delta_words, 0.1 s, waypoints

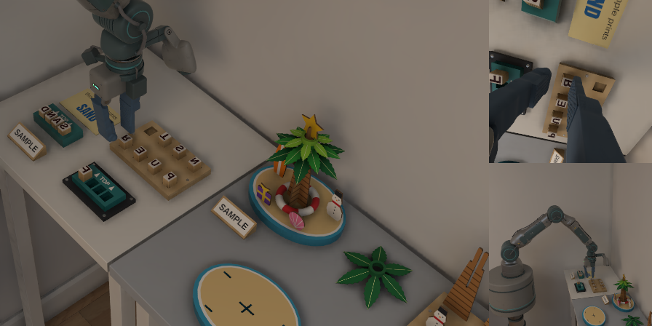R -130 1048 1100, 0 100 -1, 72 1 69, 29. Camera 1928, 6 71 70, 100 -9 0

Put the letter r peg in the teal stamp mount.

R right 4 down 4 away 8 ccw 1
